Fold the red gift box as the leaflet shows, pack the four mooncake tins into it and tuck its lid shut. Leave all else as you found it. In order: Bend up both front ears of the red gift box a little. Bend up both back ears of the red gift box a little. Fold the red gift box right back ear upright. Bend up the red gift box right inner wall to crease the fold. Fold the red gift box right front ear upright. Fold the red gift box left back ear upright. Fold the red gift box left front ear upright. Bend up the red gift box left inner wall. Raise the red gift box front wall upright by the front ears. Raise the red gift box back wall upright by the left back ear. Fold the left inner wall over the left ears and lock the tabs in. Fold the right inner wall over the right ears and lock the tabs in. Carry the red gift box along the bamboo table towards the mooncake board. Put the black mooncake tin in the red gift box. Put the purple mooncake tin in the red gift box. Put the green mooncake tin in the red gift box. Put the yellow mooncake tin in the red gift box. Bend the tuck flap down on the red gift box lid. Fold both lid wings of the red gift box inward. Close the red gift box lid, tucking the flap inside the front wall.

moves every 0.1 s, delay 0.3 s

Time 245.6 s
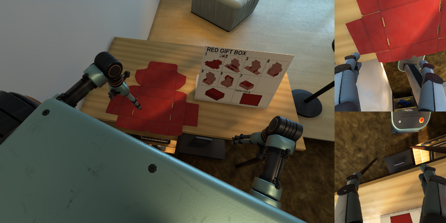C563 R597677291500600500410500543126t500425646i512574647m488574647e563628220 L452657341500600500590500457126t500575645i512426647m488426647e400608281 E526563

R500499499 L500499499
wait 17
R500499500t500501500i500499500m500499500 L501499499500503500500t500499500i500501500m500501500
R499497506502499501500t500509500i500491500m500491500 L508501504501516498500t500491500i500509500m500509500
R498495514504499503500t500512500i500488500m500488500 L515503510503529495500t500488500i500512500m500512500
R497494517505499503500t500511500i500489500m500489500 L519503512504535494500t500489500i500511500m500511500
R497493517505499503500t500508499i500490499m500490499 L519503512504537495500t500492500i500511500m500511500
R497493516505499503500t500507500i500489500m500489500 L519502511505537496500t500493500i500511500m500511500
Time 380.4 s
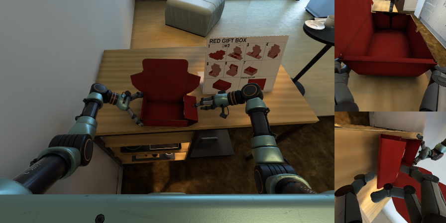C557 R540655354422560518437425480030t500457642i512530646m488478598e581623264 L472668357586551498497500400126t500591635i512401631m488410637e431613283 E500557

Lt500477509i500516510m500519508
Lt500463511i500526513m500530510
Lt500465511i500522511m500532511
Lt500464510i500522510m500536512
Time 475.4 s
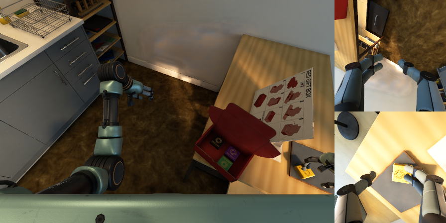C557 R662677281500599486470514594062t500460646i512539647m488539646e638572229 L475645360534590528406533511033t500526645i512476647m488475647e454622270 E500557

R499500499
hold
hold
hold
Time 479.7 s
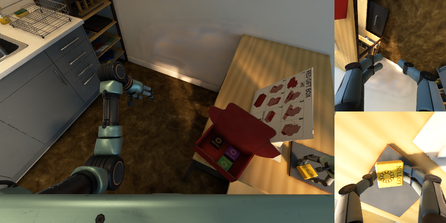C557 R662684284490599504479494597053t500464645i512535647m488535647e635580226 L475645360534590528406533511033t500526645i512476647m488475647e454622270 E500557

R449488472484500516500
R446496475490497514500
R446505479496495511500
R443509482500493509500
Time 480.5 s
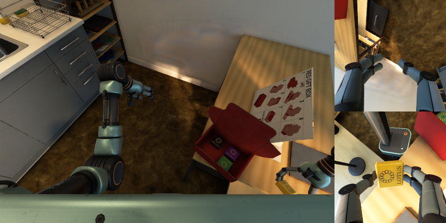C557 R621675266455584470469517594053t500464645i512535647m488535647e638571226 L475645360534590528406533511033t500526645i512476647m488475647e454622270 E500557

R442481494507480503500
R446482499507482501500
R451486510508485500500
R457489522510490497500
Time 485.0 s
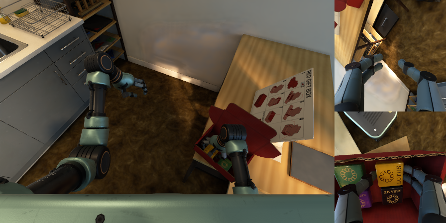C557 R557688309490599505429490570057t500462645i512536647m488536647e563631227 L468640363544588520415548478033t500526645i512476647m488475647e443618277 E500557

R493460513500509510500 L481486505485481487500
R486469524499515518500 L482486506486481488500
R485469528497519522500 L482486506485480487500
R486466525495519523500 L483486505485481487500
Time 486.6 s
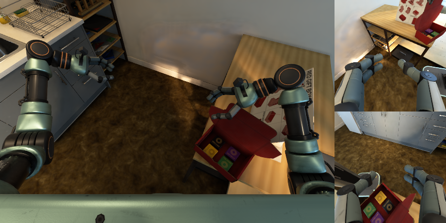C557 R545620328424565500500500600062t500460646i512539647m488539647e600617257 L440618372578557525520515403033t500526645i512476647m488475647e407605281 E500557

hold
R500499498
hold
L501499498
hold
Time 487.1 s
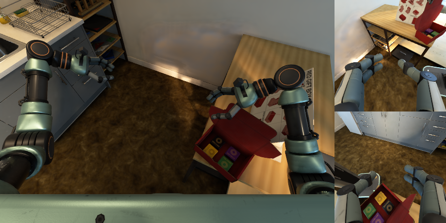C557 R545620328423564500500500600062t500460646i512539647m488539647e600617257 L440618372578557525520515403033t500526645i512476647m488475647e407605281 E500557

hold
hold
B499501497
B498502490
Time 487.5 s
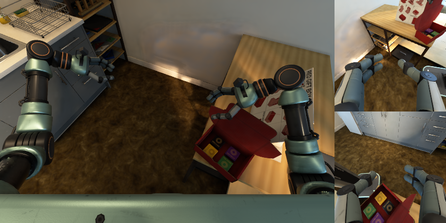C557 R545620328423564500500500600062t500460646i512539647m488539647e600617257 L440618372578557525520515403033t500526645i512476647m488475647e407605281 E500557

B496505479
B493507468
B490510457
B489512448
B487513440
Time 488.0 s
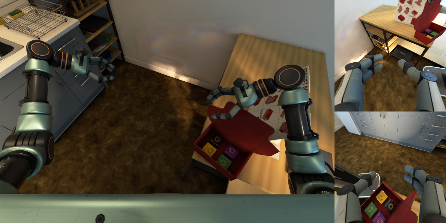C557 R545620328423564500500500600062t500460646i512539647m488539647e600617257 L440618372578557525520515403033t500526645i512476647m488475647e407605281 E500557

B486515433
B485516429
B485517426
B484518422
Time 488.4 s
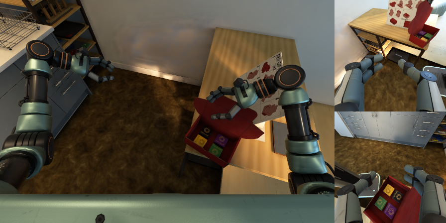C557 R545620328423564500500500600062t500460646i512539647m488539647e601617257 L440618372578557525520515403033t500526645i512476647m488475647e407605281 E500557

B484518422
B484517425
B485516428
B486515434
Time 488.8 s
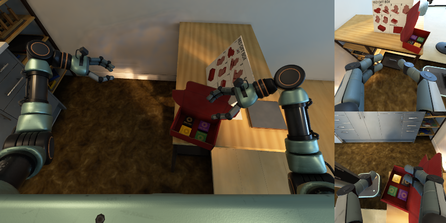C557 R545620328423564500500500600062t500460646i512539647m488539647e600617257 L440618372578557525520515403033t500526645i512476647m488475647e407605281 E500557

B488514440
B489512446
B491510455
B493507466
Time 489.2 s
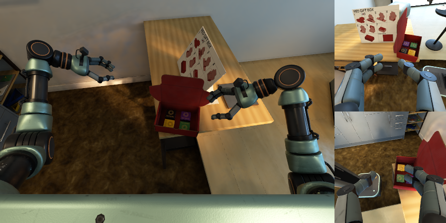C557 R545620328423564500500500600062t500460646i512539647m488539647e600617257 L440618372578558525520515403033t500526645i512476647m488475647e407605282 E500557

B495505476
B497503488
hold
hold
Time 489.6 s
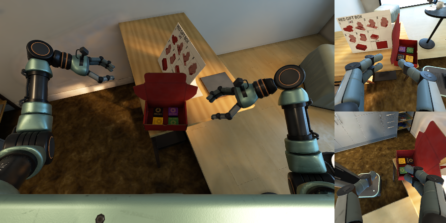C557 R545620328423564500500500600062t500460646i512539647m488539647e600617257 L440618372578557525520515403033t500526645i512476647m488475647e408605282 E500557

hold
hold
hold
L500499498
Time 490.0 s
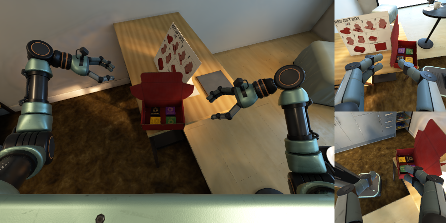C557 R545620328423564500500500600062t500460646i512539647m488539647e600617257 L440618372578557525520515403033t500526645i512476647m488475647e408605281 E500557

R500504499e498505502 L500504498e501504502
R500512499e498513502 L500512499e501512502
R500520499e498520501 L500519499e502519502
R500524499e498523500 L500524500e502521501
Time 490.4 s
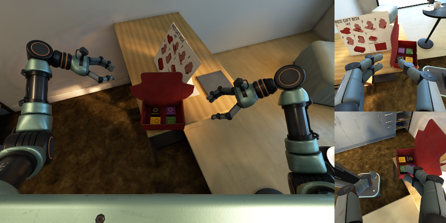C557 R545620328423564500500500600062t500460646i512539647m488539647e600617257 L440618372578557525520515403033t500526645i512476647m488475647e407605281 E500557

R500524499e498522500 L501524499e502521501
R500521499e498521500 L501521498e501520501
R500518498e499520502 L500517498e501519501
R500516498e500520503 L500516498e500519502
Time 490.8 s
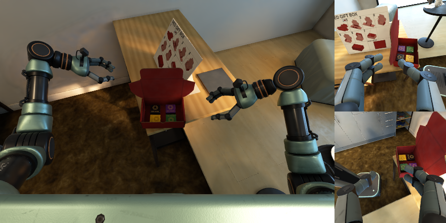C557 R545621328423564500500500600062t500460646i512539647m488539647e600618257 L440619372578557525520515403033t500526645i512476647m488475647e408605281 E500557

R500511499e501517504 L500511499e500516503
hold
hold
hold
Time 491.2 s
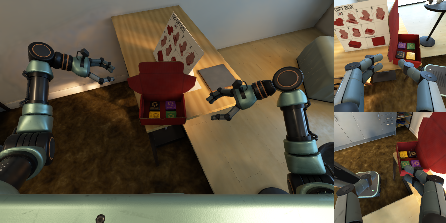C557 R545621328423564500500500600062t500460646i512539647m488539647e600618257 L440619372578557525520515403033t500526645i512476647m488475647e408605281 E500557

hold
hold
R499498519500500504500t500506500i500494500m500494500 L497500497501500500500t500499500i500501500
R498496540501499509500t500512500i500488500m500488500 L495500496502500501500t500492498i500507498m500506498
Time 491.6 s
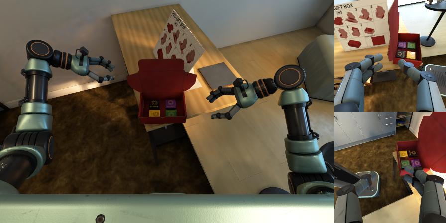C557 R545620328423564500500500600062t500460646i512539647m488539647e600617257 L440618372578557525520515403033t500526645i512476647m488475647e407605281 E500557

R496495548501499511500t500512500i500488500m500488500 L496502497502499501500t500497500i500503500m500503500
R496495547501499510500t500512500i500488500m500488500 L500504498t500492497i500507498m500507498
R497494546502499510500t500505500i500495500m500495500 L504504498501500500500t500483494i500514496m500514496
R497494545502500510500t500505499i500497499m500496499 L506503500t500498500i500502500m500502500
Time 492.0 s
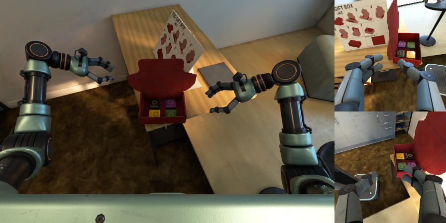C557 R545619337419559500499499600053t500465646i512535647m488535647e595617265 L439618371577558526520517403030t500524645i512477646m488476646e406605280 E500557

R497495543502500509500t500503500i500497500m500496500 L507503500t500506503i500495502m500496502
R497496541501500508500t500505500i500495500m500495500 L506503501
R490496537501500508500 L505504501
R481496533501500507500t500501500i500499500m500499500 L505503500
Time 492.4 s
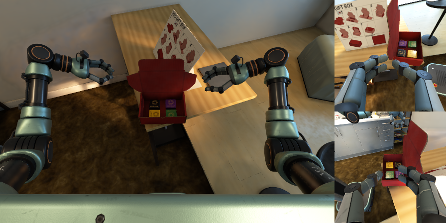C557 R543617358411545499497498600033t500475645i512525647m488525647e587610281 L440620371577557527521518404007t500511641i512488644m488487644e407607279 E500557

R471497524501500505500t500506498i500496499m500495499 L506503500
R460498511t500502500i500499500m500498500 L506504500
R455499502500501501500t500505499i500496499m500495499 L506504500
R454499498t500498501i500500501m500501500 L507503500
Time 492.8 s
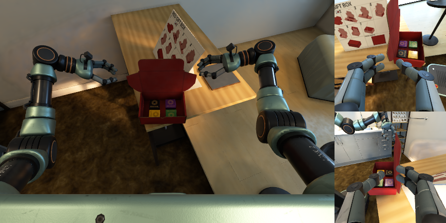C557 R538615375406533498496496600024t500479645i512521647m488520647e580597297 L442622372577557527521518404025t500522645i512479647m488479647e409608279 E500557

R464499497 L506502500
R484499498
hold
hold
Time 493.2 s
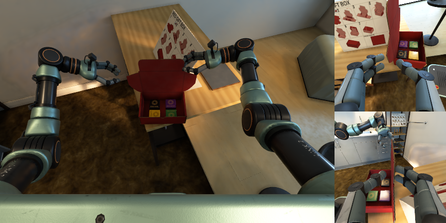C557 R518615378405530498497496600018t500483645i512518646m488517646e569596299 L445624373577557527521518404025t500522646i512479647m488479647e411609279 E500557

hold
hold
R501499497
hold
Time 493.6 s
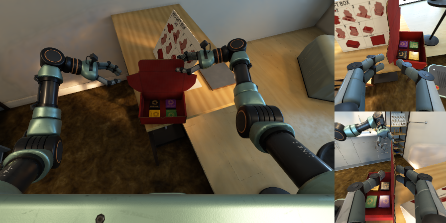C557 R514615378405531498497496600022t500480645i512519647m488519646e567597299 L446625373577557527521518404025t500522646i512479647m488479647e412609279 E500557

hold
R501498498
hold
hold
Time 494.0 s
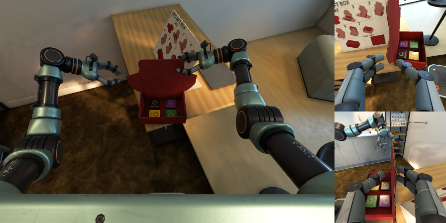C557 R515615378405531499497496600022t500480645i512519647m488519646e567598299 L446625373577557527521518404025t500522646i512479647m488479647e412609279 E500557

Rt500505500i500494499m500496500
hold
Rt500505500m500496500
Rt500505500i500495500m500496500
Rt500505500i500495500m500496500
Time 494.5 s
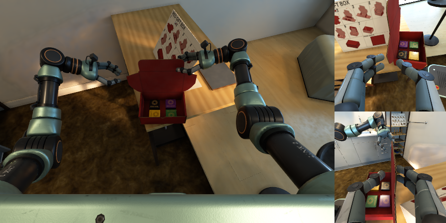C557 R515615378405531499497496600021t500481645i512519647m488519646e567598299 L446625373577557527521518404025t500522646i512479647m488479647e412609279 E500557

Rt500505500i500495500m500496500
Rt500505500i500495500m500495500
Rt500505500i500495500m500495500
Rt500505500i500494500m500495500
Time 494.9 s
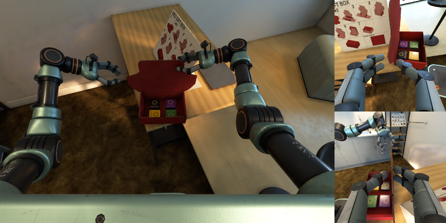C557 R515615378405531499497496600009t500488645i512513647m488514646e567598298 L446625373577557527521518404025t500522646i512479647m488479647e412609279 E500557

Rt500500499i500500499m500495500
R500499498t500512494i500490495m500491496
Rt500524485i500480489m500482490
Rt500533477i500473485m500475485
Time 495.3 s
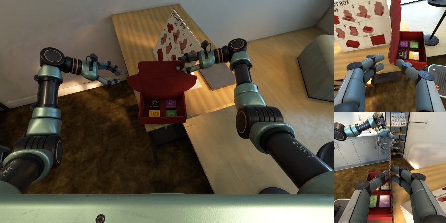C557 R515615378405531499497496600000t500492646i512509648m488509647e567598299 L446625373577557527521518404025t500522646i512479647m488479647e412609279 E500557

hold
Ri500475486
hold
R501499498502500500500
R501499497506500500500
R501499496511500500500
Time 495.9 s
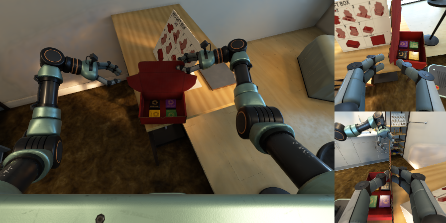C557 R514615378405531499497496600000t500494644i512507646m488507646e567598298 L446625373577557527521518404025t500522646i512479647m488479647e412609279 E500557

R501500494517500500500
R501501493522500501500
R502502492524500501500
R502503492527500500500
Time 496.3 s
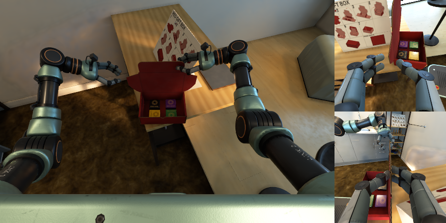C557 R514615377405530503497483599000t500494644i512508646m488507646e567600296 L446625373577557527521518404025t500522646i512479647m488479647e412609279 E500557

R501505492529500500500t500530479i500472484m500478487
R501506493529500501500 L501499500
R502508494529500500500
R501510495530500500500i500469483m500480488
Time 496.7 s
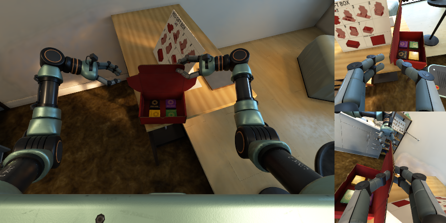C557 R515615375404526514498448586000t500494644i512510647m488505645e568609289 L446625373577557527521518404025t500522646i512479647m488479647e412609280 E500557

R501511496530500500500
R502512497529500500500
R502512498529500500500
R501513499529500500500
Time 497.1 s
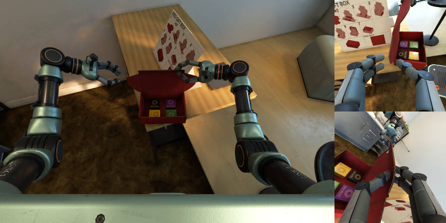C557 R515618372404516523499417555000t500495644i512511647m488506645e568616281 L446625373577557527521518404025t500522646i512479647m488479647e412609281 E500557

R501513499529500500500
R501513500530500500500t500529481m500477487
R501513501530501500500
R501511501528501500500
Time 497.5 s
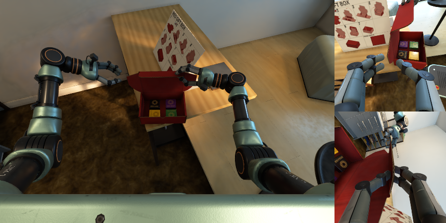C557 R515621372404504527500401516000t500495644i512510647m488507646e568619276 L446625373577557527521518404025t500522646i512479647m488479647e412609280 E500557

R501511502527501500500
R501510503525500500500
R501508503522500500500
R501506502517501500500
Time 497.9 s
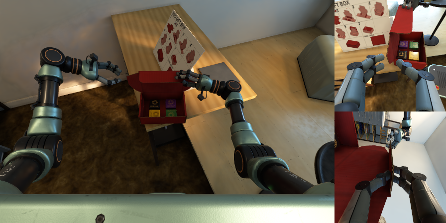C557 R515625372404491527502404472000t500495644i512510646m488507646e568618277 L446625373577557527521518404025t500522646i512479647m488479647e412609280 E500557

R501504501510501499500
R501501499499500499500
R501496496484500499500
R501493495474500499500
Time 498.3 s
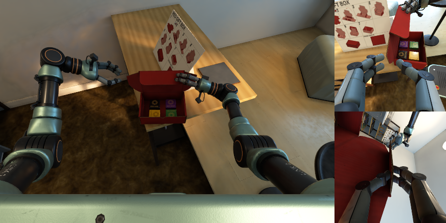C557 R515628373404482523502417445000t500495644i512509646m488507646e567614283 L446625373577557527521518404025t500522646i512479647m488479647e412609280 E500557

R501491495471500499500
R501491497470500499500
R501490498469500499500
R501490499469500499500
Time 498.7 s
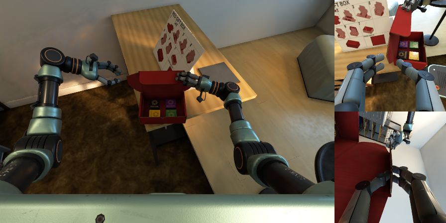C557 R514626372404490526501406467000t500495644i512509646m488507646e567617279 L446625373577557527521518404025t500522646i512479647m488479647e412609280 E500557

R501490500470500499500
R501490501473500499500
R501491502476501500500
R501494501483500500500
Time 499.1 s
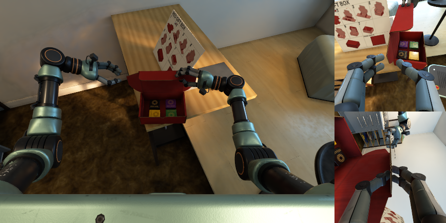C557 R515622372404504527499401512000t500494644i512508646m488507646e568619276 L446625373577557527521518404025t500522646i512479647m488479647e412609280 E500557

R501497499493500500500t500529480i500473485m500476486
R501498499498500500500
hold
hold
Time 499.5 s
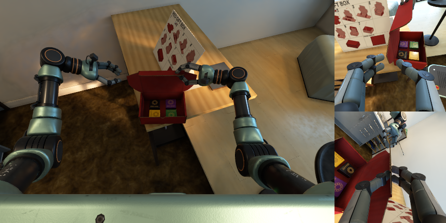C557 R515620372404513525499409542000t500494645i512508646m488507646e568618278 L446625373577557527521518404025t500522646i512479647m488479647e412609280 E500557

hold
Rt500516492i500485494m500487494
Rt500501500i500499500m500499500
Rt500498500i500501500m500501500
Rt500497500i500502500m500502500
Rt500497499i500503499m500503499
Rt500491499i500508499m500508499
